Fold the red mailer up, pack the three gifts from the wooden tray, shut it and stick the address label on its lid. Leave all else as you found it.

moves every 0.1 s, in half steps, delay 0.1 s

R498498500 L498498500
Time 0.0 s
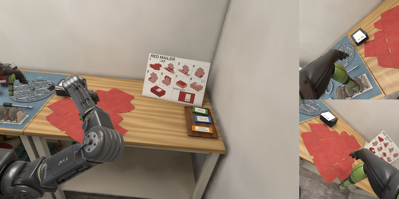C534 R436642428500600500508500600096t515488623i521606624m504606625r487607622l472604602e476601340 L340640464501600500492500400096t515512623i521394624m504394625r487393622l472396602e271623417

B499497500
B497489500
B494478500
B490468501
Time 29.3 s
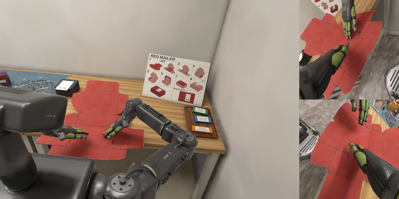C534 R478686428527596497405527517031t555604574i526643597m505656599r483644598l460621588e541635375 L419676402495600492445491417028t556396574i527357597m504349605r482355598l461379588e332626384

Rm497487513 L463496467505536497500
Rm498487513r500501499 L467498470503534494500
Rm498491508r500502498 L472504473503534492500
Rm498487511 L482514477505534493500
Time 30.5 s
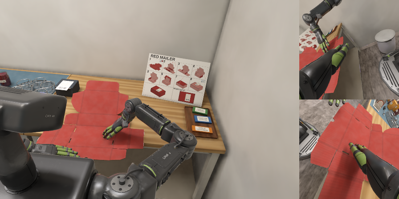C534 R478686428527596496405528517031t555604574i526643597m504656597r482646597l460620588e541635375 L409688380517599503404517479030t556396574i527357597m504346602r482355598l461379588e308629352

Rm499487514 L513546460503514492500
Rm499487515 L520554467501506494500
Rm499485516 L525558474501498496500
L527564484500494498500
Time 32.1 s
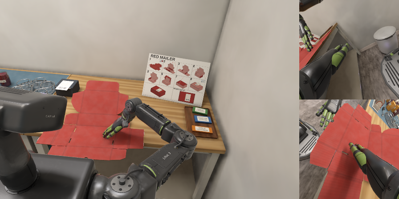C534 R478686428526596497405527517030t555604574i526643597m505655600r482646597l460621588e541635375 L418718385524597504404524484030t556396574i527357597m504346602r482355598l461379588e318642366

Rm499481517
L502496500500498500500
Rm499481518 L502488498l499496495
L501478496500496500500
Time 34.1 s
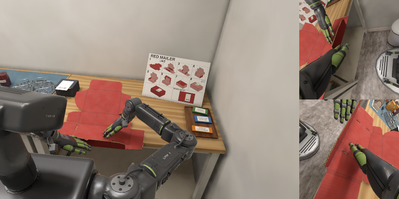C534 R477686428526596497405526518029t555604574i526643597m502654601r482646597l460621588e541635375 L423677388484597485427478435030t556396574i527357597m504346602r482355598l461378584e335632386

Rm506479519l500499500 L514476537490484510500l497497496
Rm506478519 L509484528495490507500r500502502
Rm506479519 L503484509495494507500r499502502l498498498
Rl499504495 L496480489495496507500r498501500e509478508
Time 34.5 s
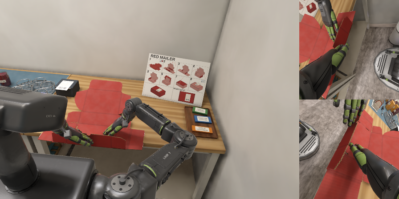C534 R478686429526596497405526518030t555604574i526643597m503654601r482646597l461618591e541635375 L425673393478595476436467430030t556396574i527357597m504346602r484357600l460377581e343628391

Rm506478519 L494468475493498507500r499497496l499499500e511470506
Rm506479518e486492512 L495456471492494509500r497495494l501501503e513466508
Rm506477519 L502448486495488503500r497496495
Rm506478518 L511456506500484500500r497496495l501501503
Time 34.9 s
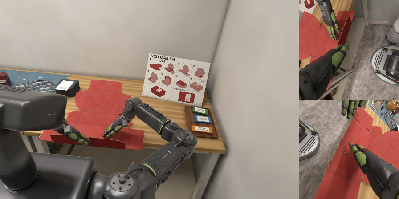C534 R477686429526596497405526519029t555604574i526643597m505654602r482646597l460620588e541634375 L424666388474592470441461430030t556396574i527357597m504346602r484357599l459376582e345622393

L518470540507480497500m500499499l501502503
L521490566511478494500m500500499r500499500l501501502
L521502579514476492500r501501502
L521506579516478491500
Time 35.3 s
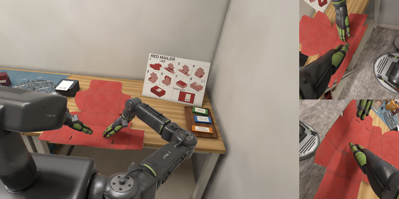C534 R477686429526596497405526519029t555604574i526643597m505653602r482646597l460620588e541635375 L428660398482594472451467419030t556396574i527357597m505347602r481353596l460377585e348619394

L518506564514482492500r501501501
Rm505479518 L511504540509488495500
L505502519504494499500
hold
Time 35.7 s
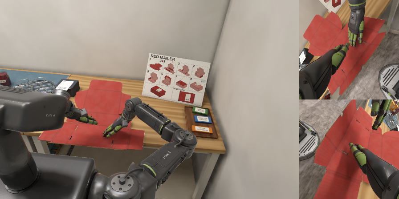C534 R477686429526596497405526519029t555604574i526643597m505653602r482646597l460620588e541635375 L432662411490597478460475412030t556396574i527357597m505347602r482355597l460377585e350620395

Rm504479518
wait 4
L502498498
Rm504478519
hold
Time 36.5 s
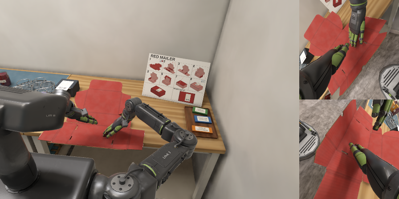C534 R477686429526596497405526519029t555604574i526643597m504654602r482646597l460621588e541635375 L432662411490597478460476412030t556396574i527357597m505347602r482355597l460377585e350620395

hold
Lt503502501i499501502m500500501
Lt518519512i498509510m500506507r500502502
Lt521547530i496521519m499521516r502511511l502503504
Lt500575544i496530522m499531520r503522518l505508510
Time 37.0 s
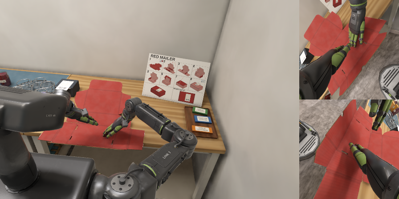C534 R477686429526596497405526519029t555604574i526643597m504654602r482646597l460621588e541635375 L432662411490597478460476412035t566406581i526362603m505350606r483356599l460377585e351620395

Lt457590539i496528517m500534514r504530519l509515515
Lt446572522m500526508r503521512l510516513
Lt455543504m500516503r502515506l506510508
Lt478519497i500503501r501509503l503505503
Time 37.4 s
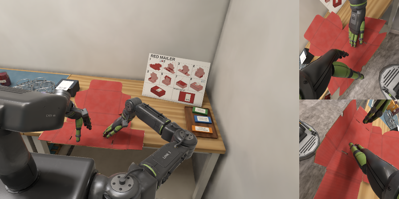C534 R477686429526596497405526519029t555604574i526643597m504654602r482646597l460621588e541635375 L432662411490597478460476412095t531500626i521392624m504389624r487386619l470393600e351620395

hold
L498500498504500499500t495503499
L498504498509500495500
L497512495516502491500
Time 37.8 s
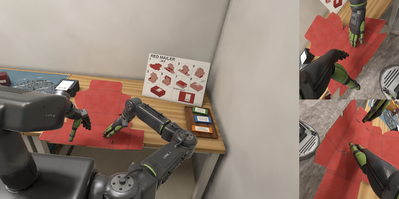C534 R478686429526596497405526519029t555604574i526643597m504654602r482646597l460621588e541635375 L432662411491598480460478411096t516512623i521394624m504393625r487393622l472399604e350621395

Rm505477519e486498512 L493518493524504488500e468514484
L493524493531504487500e465518482
L495528493531504485500
Rm505477519 L497536495522502488500
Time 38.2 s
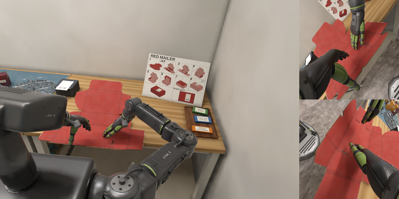C534 R477686429526596497405526519029t555604574i526643597m504653602r482646597l460621588e541634375 L431667411499600499457499410096t515512623i521394624m504393625r487393622l473399604e344624392

L498546500513502494500
L501544508
L503534521498500500500
L503518531491500503500
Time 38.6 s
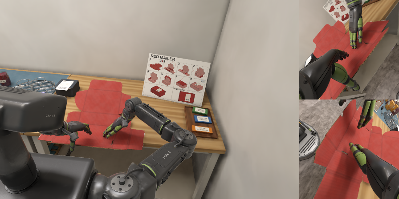C534 R477686429526596497405526519029t555604574i526643597m504653602r482646597l460621588e541634375 L431676412504600508456508411096t515512623i521394624m504393625r487393622l473399604e341631390

L504500537485500508500
L505490539480500511500
L505490543480498513500
L503496539478498512500t499497501
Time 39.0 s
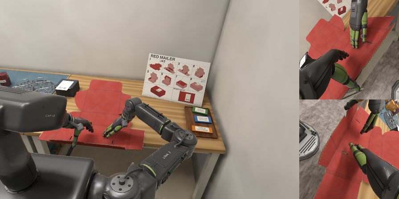C534 R477686429526596497405526519029t555604574i526643597m504653602r482646597l460621588e541634375 L431676420498600495456494410096t516515622i521394624m504393625r487393622l473399604e344630392

Rm505478519 L503506529474500512500t499495502e533480518
L501512518473500514500e532488516
L501518508473500514500t499493502e532498514
L501522504476500512500
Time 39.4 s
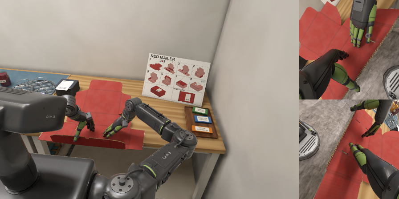C534 R478686429526596497405526519029t555604574i526643597m504654602r482646597l460621588e541635375 L431677424488596475458472413096t515515622i521394624m504393625r487393622l473399604e351626395

L500522500482500509500t500492502
R508516491 L498520500489500506500t500491503
R503504492 L498518500t500489504
R501488494 L498520498498500502500
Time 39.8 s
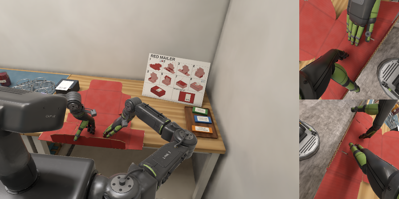C534 R477685429527596497406527519029t555604574i526643597m504652603r482646597l460621588e541634376 L432679424483592464460460418096t514517621i521394624m504394625r487393622l473399604e356627397

R499472496m505479517 Lt501486504
R509462497495500491500m502482513 Lt502483506
R525462498498502502500m501490506 Lt502482506m500498501
R549468496502506513500m497511492 Lt503482506
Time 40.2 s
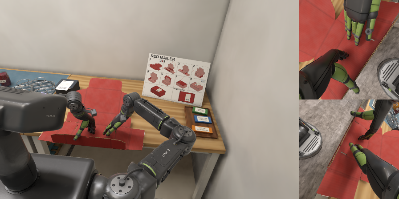C534 R479679428530595494407531518018t555604574i526643597m509630621r482646597l460621588e540631377 L432679425483592464459460418096t513517621i521394624m504396625r487393622l473399604e357627398

R574484494506510523500m496518486 Lt504483505m500496501
R587500499507512528500m496518486 Lt505483505
R590512509506512525500m498510491 Lt504485504m499495501
R583522526505510521500m499507493 L495518493t502492502m500494501
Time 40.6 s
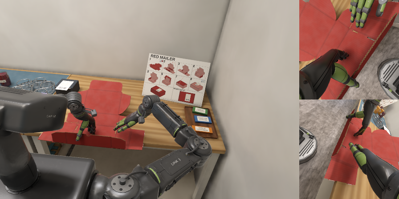C534 R494677428513599497404513526027t556604574i526643597m505648608r482646597l460621588e551633366 L432680425483592465459461417094t516505625i521394624m504397625r487393622l473399604e357627397

R576532541506510515500 Lt501497501
R571540551504510511500 Lt500499500m501493500
R570542553503508509500l500502497 Lt500501500m501492500
R559536545503506507500 Lt499502499
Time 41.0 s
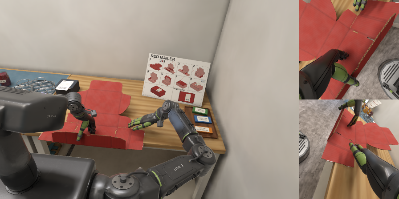C534 R510684437500600499405501533029t555604574i526643597m504653603r483646597l460621588e554637360 L432680425484592466460462417093t517504626i521394624m504397626r487393622l473399604e356627397

R541524531503506505500 Lt498503499m500491499
R523514518 Lt498503499m501489499
R509504508502500500500 Lt498503499
Lt497503499m501488499
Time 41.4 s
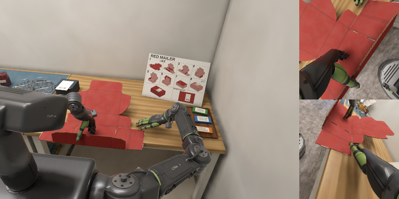C534 R518689443497600500407497536029t555604574i526643597m504653603r483646597l461621588e551640363 L432680425483593466460462417096t517509624i521394624m504397626r487393622l473399604e356627397

Lt497502499m501488499
Lm501487498
Lm501486498
Lt498499500
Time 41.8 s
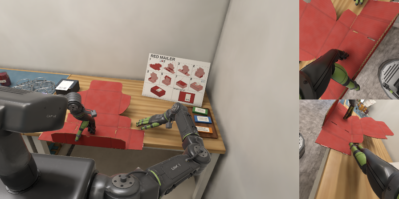C534 R518689443496600501406496535029t555604574i526643597m504653603r483646597l461621588e551640363 L432680425483593466460462417096t515513623i521394624m504397626r487393622l473398604e356627397

Lt498498500m501486498
Lt498497501m501485498
hold
Lt499496501m501484497
Lt499495501
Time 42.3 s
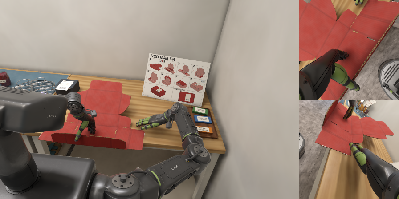C534 R518689443496600501406496535029t555604574i526643597m504653603r483646597l461621588e551640363 L432680424483593466460462417096t515513622i521394624m504396626r487393622l473398604e356627397

Lt499494501m501484497
Lt500495501m501484497
Lm501483497
Lt500498500
hold
Lt499499500
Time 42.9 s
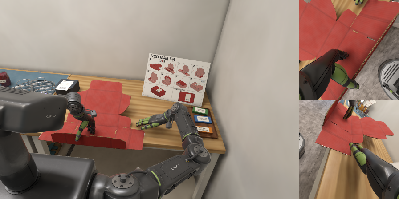C534 R518689443497600501406496535029t555604574i526643597m504653603r483646597l461621588e551640363 L432680424483593466460462417096t515509623i521394624m504395625r487393622l473398603e356627397

Lm501482496
R497502508500504500500
R495506519502506500500e492498511
R486514534502510502500e482500521 Lm501481496
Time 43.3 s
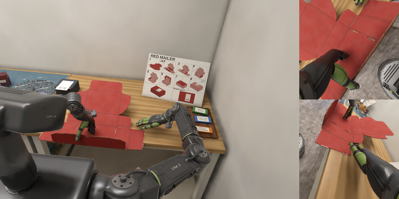C534 R518689444496600501407496536029t555604574i526643597m504653603r483646597l461621588e551640364 L432680424483593466460462417096t516510623i521394624m504395625r487393622l473398603e356627397

R474520546503512507500
R456520541503506507500
R440514528503498507500
R441496512503492505500
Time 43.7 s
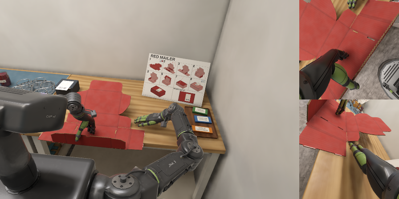C534 R512693452493600503410492542029t555604574i526643597m504653603r483646597l461621588e546642369 L432680424483593466460462417096t516510623i521394624m504395625r487393622l472397603e356627397

R454478496503486505500 Lm501480495
R462462487503480505500
R467456482501478504500i501501499
R462456483499476504500
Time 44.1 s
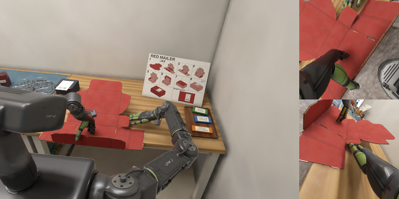C534 R502689452489599504406488533029t555604574i526643597m504653603r483646597l461621588e543643372 L432680424483593466460462417096t516510623i521394624m504395625r487393622l472397603e356627397

R456460486500476502500i502501499 Lm500479495
R445470489500480500500i502502498
R437480489500482500500i501501499e480492521
R434494493500484500500m502501498e476496520
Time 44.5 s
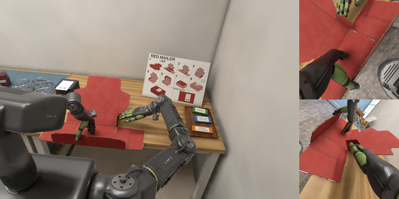C534 R492681448487599503402487517028t555604574i527644597m503651605r483646597l461621588e540640374 L432680424483593466460462417096t516510623i521394624m504395625r487393622l472397603e356627397

R434506497500488500500i499499500m501502498e474500520 Lm501480495
R443518502498494500500m501502497
R454520506500496500500
R471518505500498500500m500501498r500499501 Lm501480495
